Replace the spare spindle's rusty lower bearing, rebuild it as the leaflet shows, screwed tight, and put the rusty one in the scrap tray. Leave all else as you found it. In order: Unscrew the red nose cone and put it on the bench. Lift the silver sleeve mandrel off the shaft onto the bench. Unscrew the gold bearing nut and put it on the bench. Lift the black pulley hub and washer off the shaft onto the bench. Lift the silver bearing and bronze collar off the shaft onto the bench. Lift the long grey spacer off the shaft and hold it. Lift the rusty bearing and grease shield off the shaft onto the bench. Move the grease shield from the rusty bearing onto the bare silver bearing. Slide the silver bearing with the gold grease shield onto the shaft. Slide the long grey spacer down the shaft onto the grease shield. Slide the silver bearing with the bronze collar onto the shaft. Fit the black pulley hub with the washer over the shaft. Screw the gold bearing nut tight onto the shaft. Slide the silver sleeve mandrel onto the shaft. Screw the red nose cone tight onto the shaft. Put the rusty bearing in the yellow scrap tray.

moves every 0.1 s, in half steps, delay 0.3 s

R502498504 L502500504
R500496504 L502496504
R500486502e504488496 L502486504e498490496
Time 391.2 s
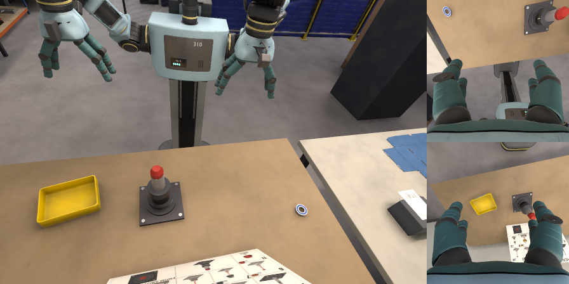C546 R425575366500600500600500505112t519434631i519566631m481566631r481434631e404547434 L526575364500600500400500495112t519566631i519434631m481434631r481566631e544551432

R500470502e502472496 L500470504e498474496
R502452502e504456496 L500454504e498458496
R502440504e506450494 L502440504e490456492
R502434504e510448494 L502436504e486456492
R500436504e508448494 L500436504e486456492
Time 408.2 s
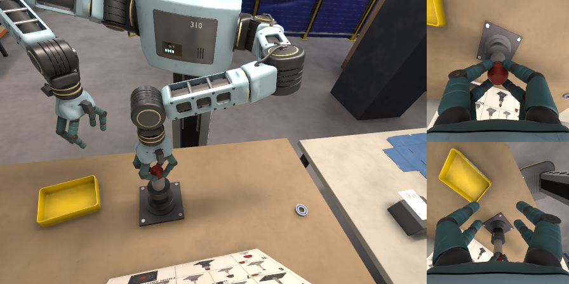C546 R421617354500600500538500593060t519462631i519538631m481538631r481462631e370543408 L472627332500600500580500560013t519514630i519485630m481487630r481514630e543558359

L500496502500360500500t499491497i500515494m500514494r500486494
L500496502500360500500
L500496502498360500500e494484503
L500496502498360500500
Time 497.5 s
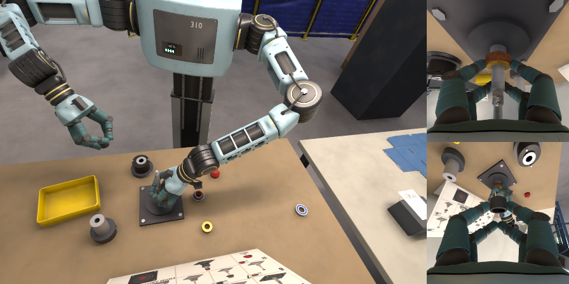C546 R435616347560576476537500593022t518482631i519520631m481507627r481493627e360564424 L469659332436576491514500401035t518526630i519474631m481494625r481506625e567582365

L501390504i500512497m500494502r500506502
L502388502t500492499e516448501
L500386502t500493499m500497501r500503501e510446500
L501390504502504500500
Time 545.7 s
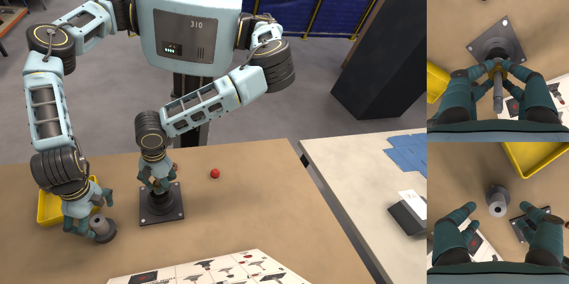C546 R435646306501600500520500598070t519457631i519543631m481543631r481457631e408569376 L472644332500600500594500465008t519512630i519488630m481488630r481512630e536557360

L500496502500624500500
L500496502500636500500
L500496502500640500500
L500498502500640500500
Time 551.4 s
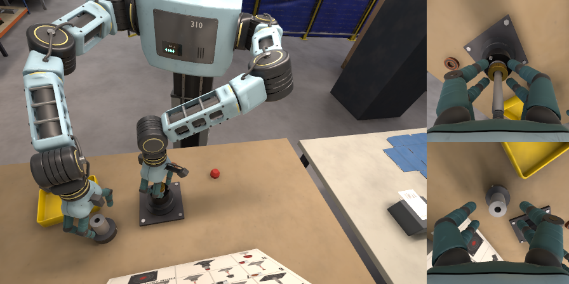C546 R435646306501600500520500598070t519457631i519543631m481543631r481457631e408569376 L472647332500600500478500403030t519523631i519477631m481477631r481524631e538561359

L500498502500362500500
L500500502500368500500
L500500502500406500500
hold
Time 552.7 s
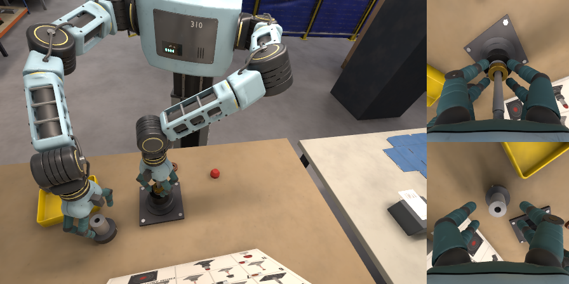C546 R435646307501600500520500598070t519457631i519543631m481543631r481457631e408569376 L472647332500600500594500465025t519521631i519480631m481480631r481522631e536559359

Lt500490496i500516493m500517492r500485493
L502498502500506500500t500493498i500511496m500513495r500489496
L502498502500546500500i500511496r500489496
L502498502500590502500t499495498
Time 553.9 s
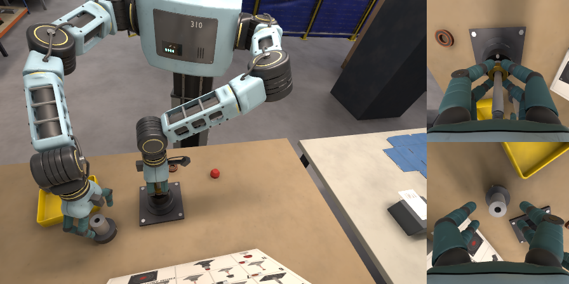C546 R434646306501600500520500598070t519457631i519543631m481543631r481457631e408569376 L472647332500600501507501400007t519512630i519488630m481488630r481513630e538562359

L500498502500640500500
L500498502500640500500
L500498502500640502500
L500498502500640502500
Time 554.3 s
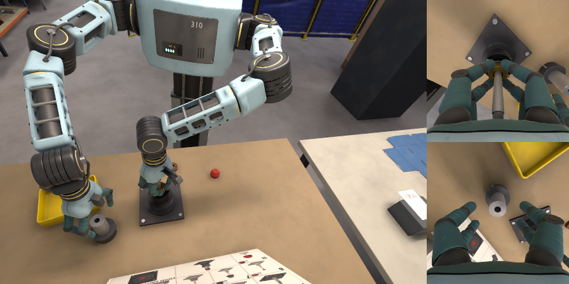C546 R435646307500600500520500598070t519457631i519543631m481543631r481457631e408569376 L472647332500600500431500428007t519512630i519488630m481488630r481513630e538563359

L500498502500640502500
L500498502498640500500
L501498504498640500500
L501498504498640500500
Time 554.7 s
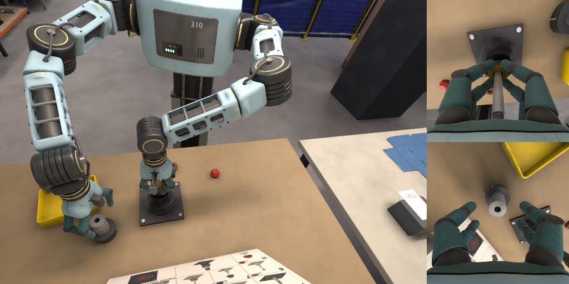C546 R435646307500600500520500598070t519457631i519543631m481543631r481457631e408569376 L472647332500600501400500503007t519512630i519488630m481488630r481513630e539565359

L501498504500640500500
L501498504500640500500e498500500
L501498504500640500500
L501498504500640500500
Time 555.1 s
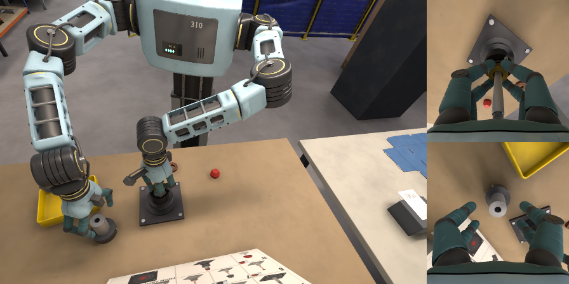C546 R435646306501600500520500598070t519457631i519543631m481543631r481457631e408569376 L472647332500600500435500576007t519512630i519488630m481488630r481513630e540566359

L501498504500640500500
L501498504500640500500
L501498504500640500500
L501498504500632500500
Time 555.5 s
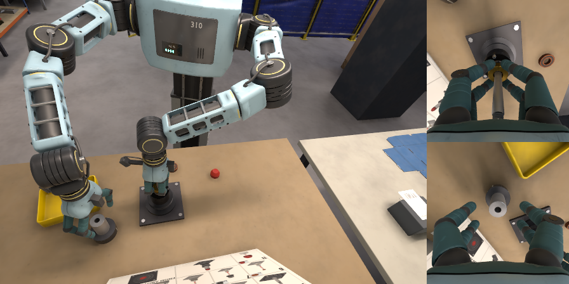C546 R435646306501600500520500598070t519457631i519543631m481543631r481457631e408569376 L472647332500600500512500599007t519512630i519488630m481488630r481513630e540566359

L501498504500594500500
hold
L503496504500516500500
hold
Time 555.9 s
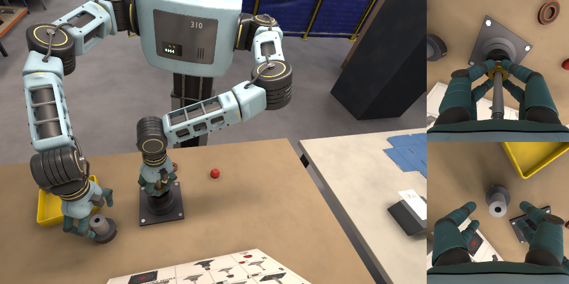C546 R435646306501600500520500598070t519457631i519543631m481543631r481457631e408569376 L472647332500600500580500560007t519512630i519488630m481488630r481513630e540567359

hold
L501498504500496500500t500492497i500515493m500515493
L501498504500492500500t500497498i500509496m500509496r500491496
L501496504500490500500t500505500i500498499m500498499r500502499
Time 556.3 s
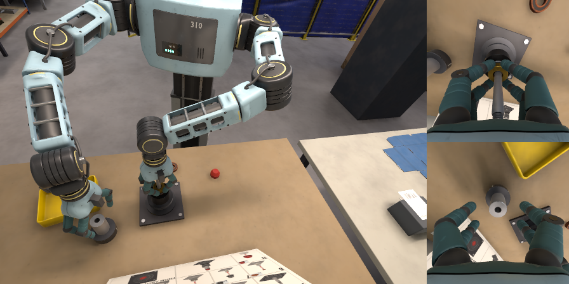C546 R434646306501600500520500598070t519457631i519543631m481543631r481457631e408569376 L472647332500600500588500548007t519512630i519488630m481488630r481513630e540568359

L503496504500484500500t499511502i500490501m500490501r500509501
L503496504500448500500t499511502i500488501m500489501r500511501
L500498502500406500500i500489501m500489501r500510501
L500500502500374500500t500503500i500495500m500495500r500505500
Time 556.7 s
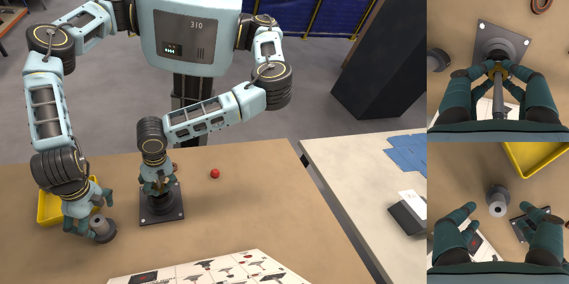C546 R435646306501600500520500598070t519457631i519543631m481543631r481457631e408569376 L472647332500600500586500551011t519514630i519487630m481486630r481514630e540568359

L500500500500364500500i500499500m500499500r500501500e494492501
L502500502500362500500t500499500
L502498502500362500500
L503498504500362500500
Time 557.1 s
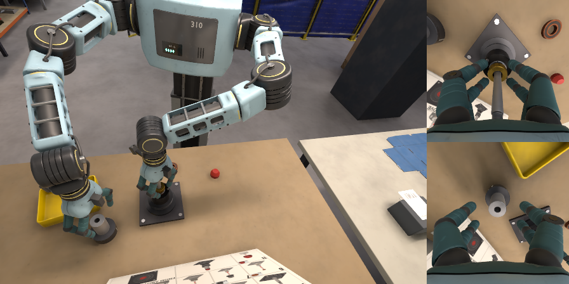C546 R435646307501600500520500598070t519457631i519543631m481543631r481457631e408569376 L472647333500600500547500588031t518524631i519476631m481476631r481524631e540568359

L501498504500362500500
L500498502500362500500
L500500502500362500500
L500498502500362500500
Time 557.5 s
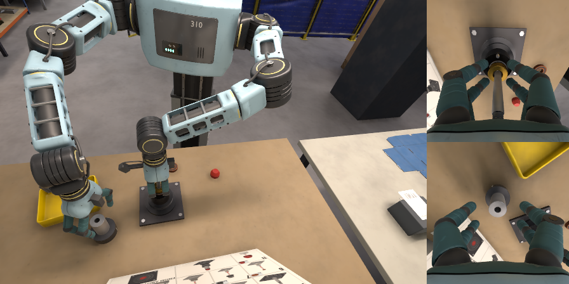C546 R435646307501600500520500598070t519457631i519543631m481543631r481457631e408569376 L472647332500600500467500594030t518523631i519477631m481477631r481523631e539566359

L501498504500362500500e494492499
L501498504500362500500
L502498502500362498500
L502498502500360498500
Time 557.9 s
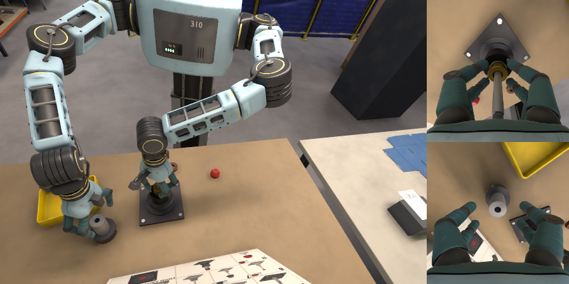C546 R435646306501600500520500598070t519457631i519543631m481543631r481457631e408569376 L472647332500600501408499540030t518523631i519477631m481477631r481523631e539566359

L502500502500360500500
L500500502500362500500
L500498502500362500500
L500498502500362500500e492490501
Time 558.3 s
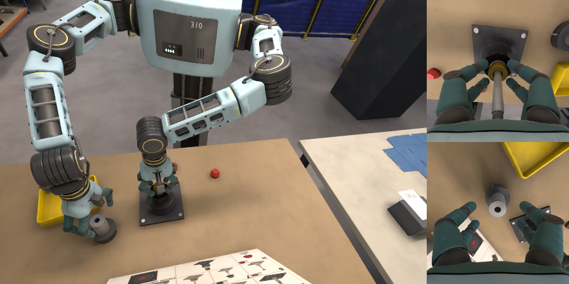C546 R435646307501600500520500598070t519457631i519543631m481543631r481457631e408569376 L472647332500600500409500459030t518523631i519477631m481477631r481523631e539564359

L500498502500362500500
L503500504500362500500
L502498502500362500500
L502498502500362500500
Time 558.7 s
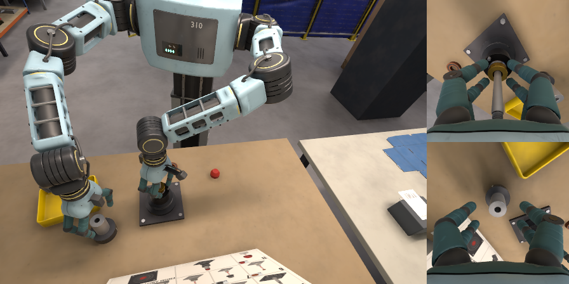C546 R435646306500600500520500598070t519457631i519543631m481543631r481457631e408569376 L472647332499600500468500405030t518523631i519477631m481477631r481523631e538563359

L500498502502362500500
L501500504502362500500
L500498502500368500500e486486502
L500498502500406500500
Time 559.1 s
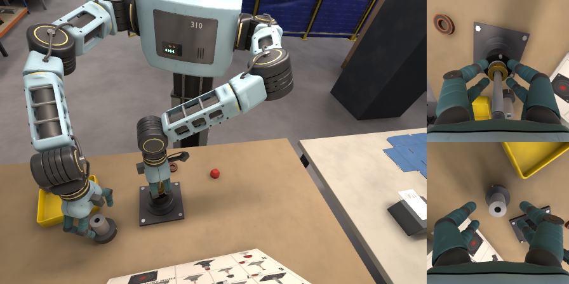C546 R435646307501600500520500598070t519457631i519543631m481543631r481457631e408569376 L472647332500600500548500412030t518523631i519477631m481477631r481523631e538561359

L502498502
hold
hold
hold
